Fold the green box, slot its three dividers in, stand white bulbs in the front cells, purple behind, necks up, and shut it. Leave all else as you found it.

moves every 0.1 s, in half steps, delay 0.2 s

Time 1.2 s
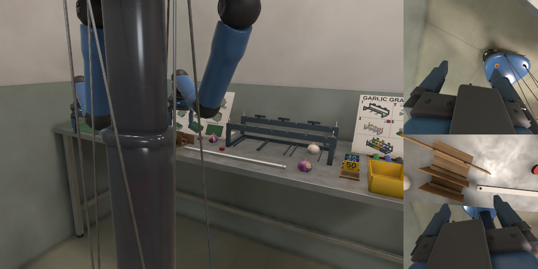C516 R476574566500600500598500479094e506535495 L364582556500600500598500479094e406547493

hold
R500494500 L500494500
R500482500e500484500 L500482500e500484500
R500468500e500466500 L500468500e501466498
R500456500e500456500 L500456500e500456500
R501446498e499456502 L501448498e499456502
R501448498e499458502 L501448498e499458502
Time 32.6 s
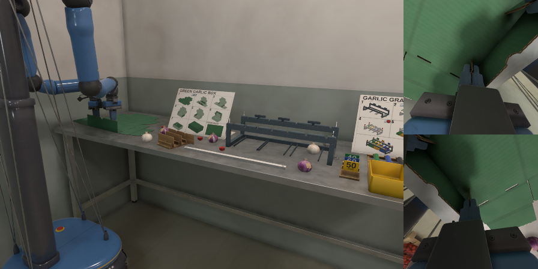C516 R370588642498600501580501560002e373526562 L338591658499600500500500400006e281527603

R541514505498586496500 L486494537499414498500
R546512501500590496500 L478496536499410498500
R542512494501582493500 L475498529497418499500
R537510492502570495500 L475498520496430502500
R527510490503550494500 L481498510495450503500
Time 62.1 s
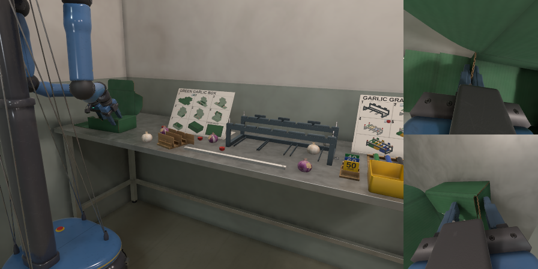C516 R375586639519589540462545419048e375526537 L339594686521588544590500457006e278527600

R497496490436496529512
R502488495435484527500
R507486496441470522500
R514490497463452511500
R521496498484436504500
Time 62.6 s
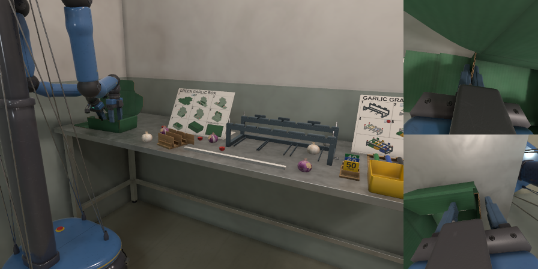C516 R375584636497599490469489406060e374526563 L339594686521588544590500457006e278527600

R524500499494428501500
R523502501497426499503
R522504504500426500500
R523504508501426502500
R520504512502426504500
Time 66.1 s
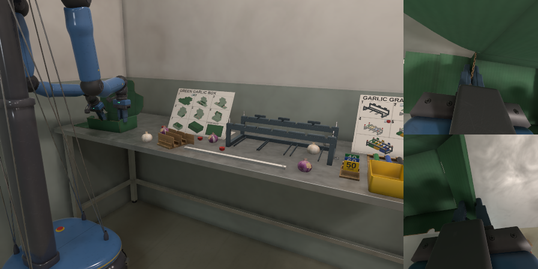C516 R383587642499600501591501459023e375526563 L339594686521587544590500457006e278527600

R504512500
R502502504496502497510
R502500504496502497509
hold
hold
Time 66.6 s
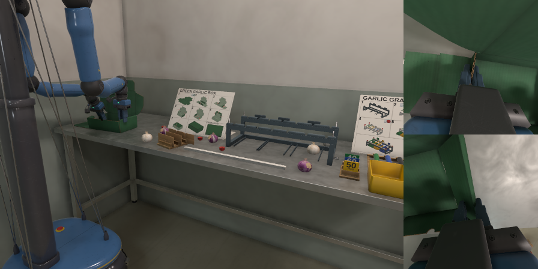C516 R384587642499600501591501459022e375526563 L339594686521588543590500457006e278527600

hold
R501502502
R499502503500502500509
R488502504
R482504505499500503500
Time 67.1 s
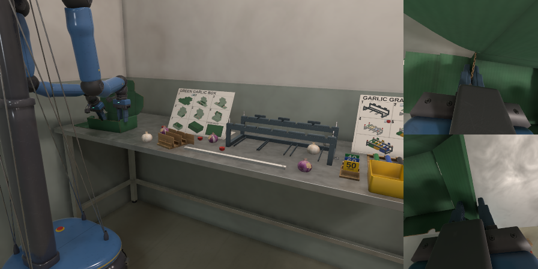C516 R383586642500600501591500458031e375526563 L339594686521588543590500457006e278527600

R488514504498500501500
R495522503499500498495
R497530504499500498500
R497536504498500501487
R498542501
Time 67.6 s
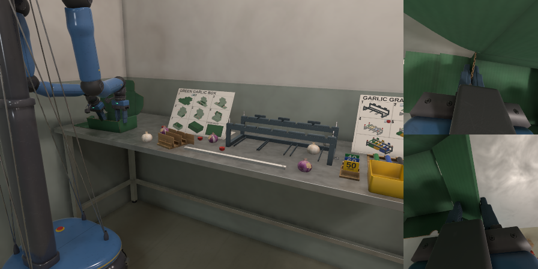C516 R381589643501600501591500458042e374526564 L339594686521588543590500457006e278527600

R500550500498502501490
R502556499498502501490
R502504508498500501490 L502506508498500501500
R502504508498500501490
hold
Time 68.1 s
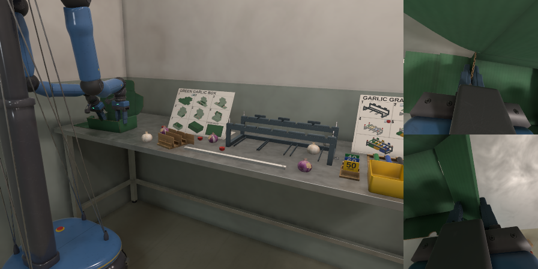C516 R381589643500600500591500458038e375526564 L339594686521587544590500457006e278527600

R501504502498502496490
R502504499498502496490
R500504500498500496490
hold
hold
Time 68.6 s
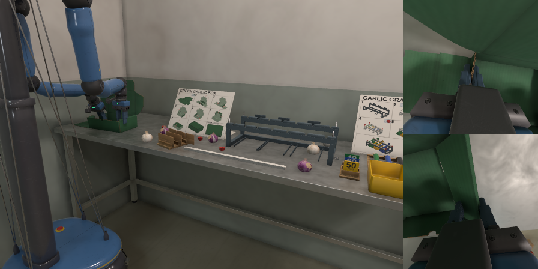C516 R381589644498600501591502458035e375526564 L339594687521587544591500458006e278527600

hold
hold
R501504502498502496490
hold
hold
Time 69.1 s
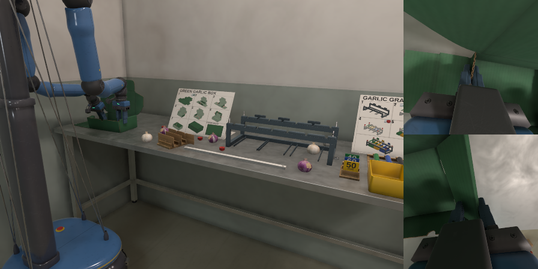C516 R382589644499600500591501458032e375525564 L339594687520587544591500458006e278527600

hold
R499504503499500498490
hold
hold
hold
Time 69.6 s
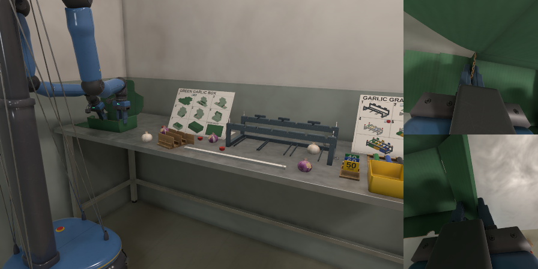C516 R382589644499600500591501458030e375526564 L339594687520587544591500458006e278527600

hold
R497504504499502498490
hold
hold
hold
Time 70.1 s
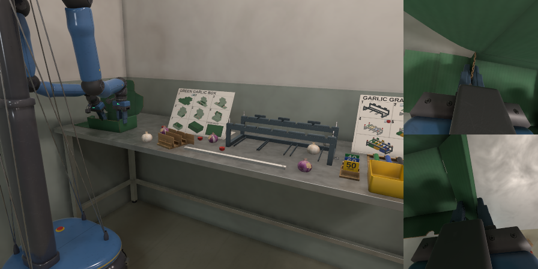C516 R382589643499600500591501458028e375526564 L339594687520587544591500458006e278527600

hold
R496504505499500498490
hold
hold
hold
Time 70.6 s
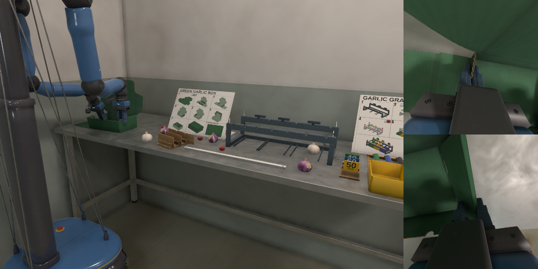C516 R382589643500600500591500458026e375525564 L339594687520587544591500458006e278527600

hold
hold
R497504506500500500490
hold
hold
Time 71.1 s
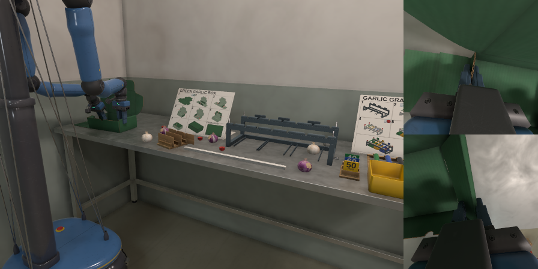C516 R382589643500600500591500458025e375525564 L339594687520587544591500459006e278527600

hold
hold
hold
R495504507500500500490
hold
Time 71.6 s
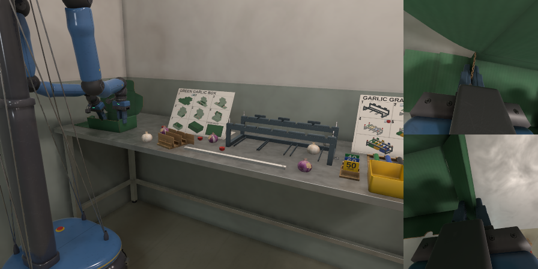C516 R382589643500600500591500458022e375525564 L339594688520587544591500459006e278527600

hold
hold
hold
R495504507
R495504507501500502490
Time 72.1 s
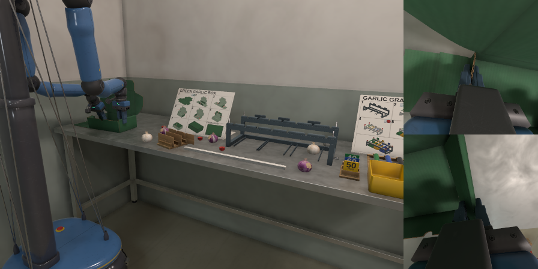C516 R382589643501600499591499458021e375525564 L339594688520587544591500459006e278527600

hold
hold
R495504507500500500516 L503508494
R495504507503500501500 L503512494
R495500507503500505500 L503514494
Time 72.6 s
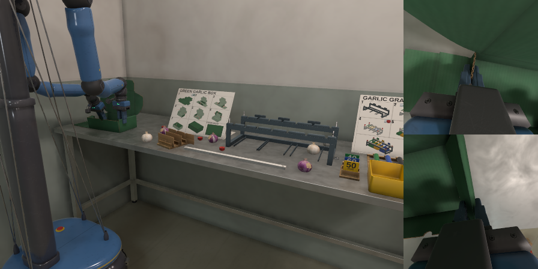C516 R382589643501600499591499458019e375525564 L339594688520587545591500459006e278527600

R500496504506500511513 L502518495
R504492503510504519500
R504492500511510526505
R504494498512516523500
R503496496510524515506
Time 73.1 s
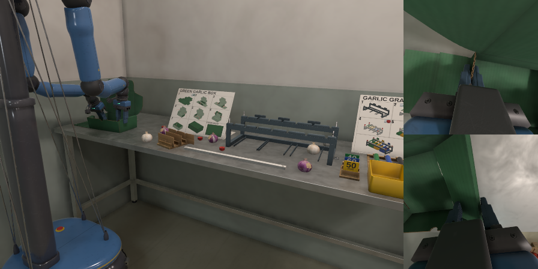C516 R381587644487599507588515455047e375526562 L339594687521586546591500458006e278527600

R500498496504532507500
R498498496500536500508
R498500496497536495500
R500502496494536494510
R499504494494536497500
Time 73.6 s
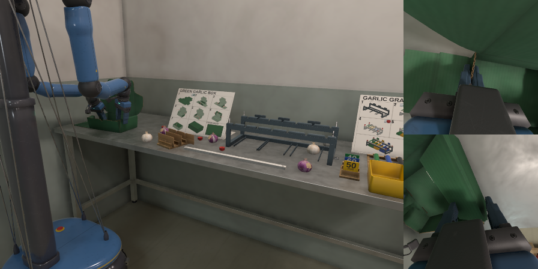C516 R381586642486598516568521430068e374527555 L339594687521587545591500458006e278527600

R499502494494536497507
R497502490493536495500
R497502490494536497500
R494504489495536498500
R494506489495536498500
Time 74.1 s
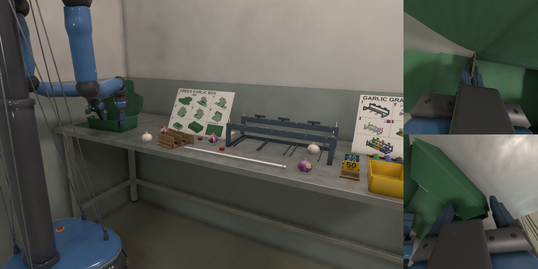C516 R380586640494599515544516412079e374527552 L339594687521587545591500458006e278527600

R494506492495534498500
R493506495496532500497
R494508497496528500500
R497508499497520499493
R500506500
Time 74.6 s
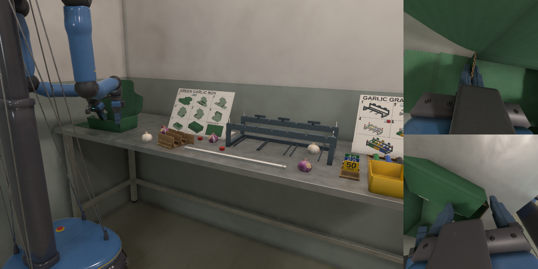C516 R377586639499599515515515402079e373527551 L339594687521587545591500458006e278527600

R503506501498500501489
R504506503498494501500
R503504505498492501500
R504504507501492502500
R505504509501494502500
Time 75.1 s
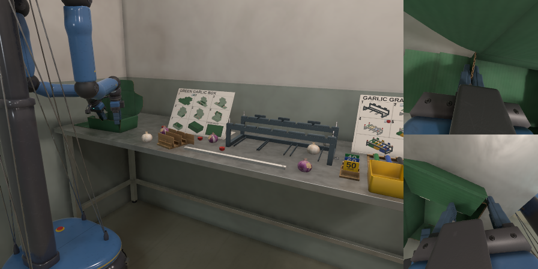C516 R377586639500599515515515402068e373527551 L339594687521587545591500458006e278527600

R502502508
R501502506500498500500
L499516498
hold
R500502504
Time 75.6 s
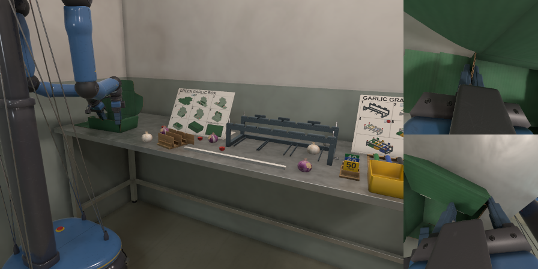C516 R377586640499599516517516403068e373527551 L339594687521587545591500458006e278527600

hold
R500502504501500502513
R501502502
R502502499499500503500
R503502496496500502500
R502502495496498500500
R503502496497494499500
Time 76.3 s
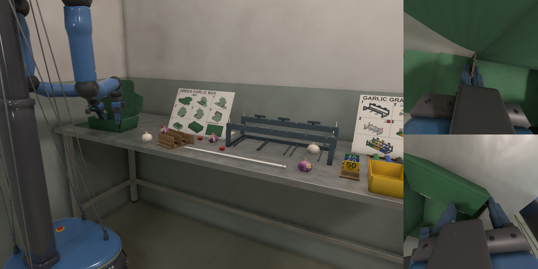C516 R378586639497599515517515403080e373527551 L339594687521587545591500458006e278527600

R505502497498488501496
R506502499498486501500
R507502501500486500500
R505504502
R502502504503498501496
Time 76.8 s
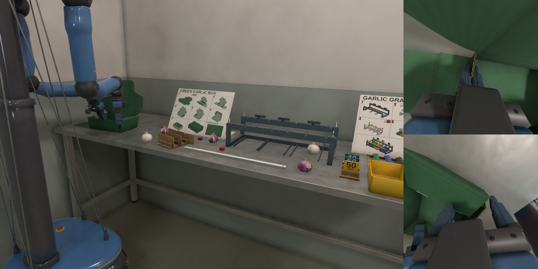C516 R378586639496599515527515405077e373527551 L339594687521587545591500458006e278527600

R501500506508500503500
R499498507512500505496
R498498508514500504500
R496498509513502502500
R494498510508502502500
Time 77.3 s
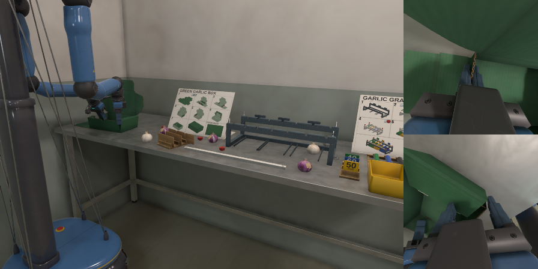C516 R378586639493597522528523407070e373527547 L339594687521587545591500458006e278527600

R494500510
R497500511503500501500
hold
R498502508
hold
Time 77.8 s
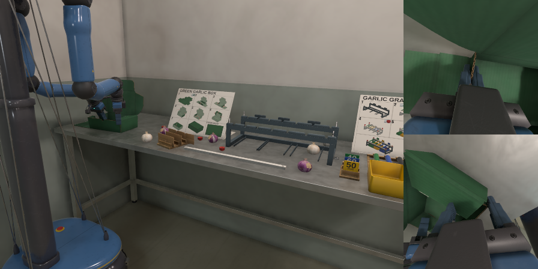C516 R378585640493596526527527408070e373527546 L339594687521587545591500458006e278527600

hold
R497504508498500501503
R497506508493498499500
R497506508487498498500
R496506509485498497500
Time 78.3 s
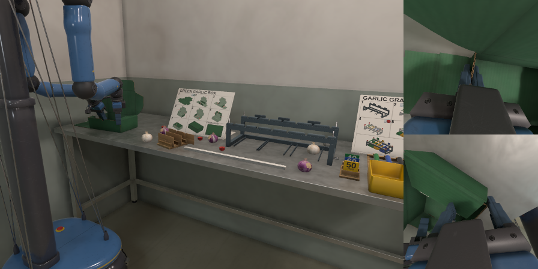C516 R377586640494597523528524407070e373527547 L339594687521587545591500458006e278527600

R496508509484498495500
R496508509484500495500
R497506508485500497500
R497506508487500498500
R499504507492500497500
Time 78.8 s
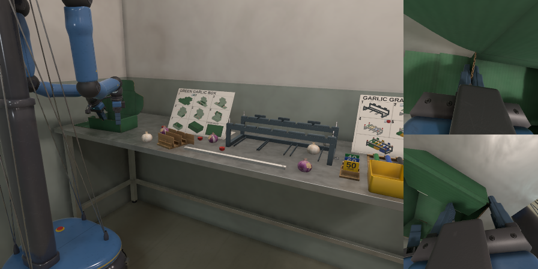C516 R377587641498600507529507405074e374526557 L339594687521587545591500458006e278527600

hold
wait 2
R499502503498500501487
R502502499496500500480
R504502498495500498500
R504504495495502498473
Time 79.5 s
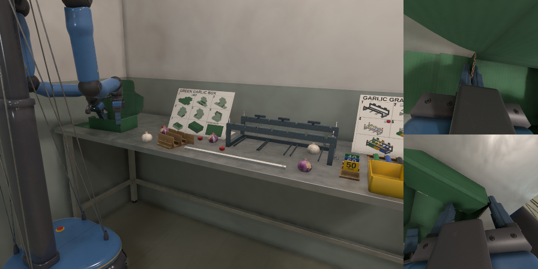C516 R377588641499600503529504405073e374526560 L339594687521587545591500458006e278527600

R506504494
R506502499500502500481
R502500504
R502500504501502502497
R503500501501504502500
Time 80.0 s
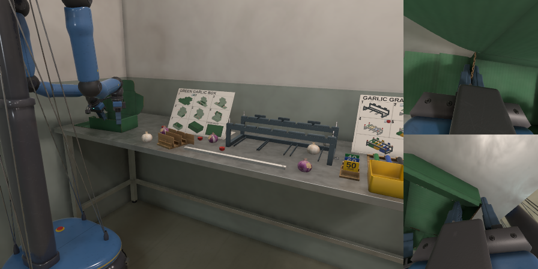C516 R378588638500600500528500404043e374526559 L339595687521587545591500459006e278527600

R503500501
R502500499
hold
R503502501
hold
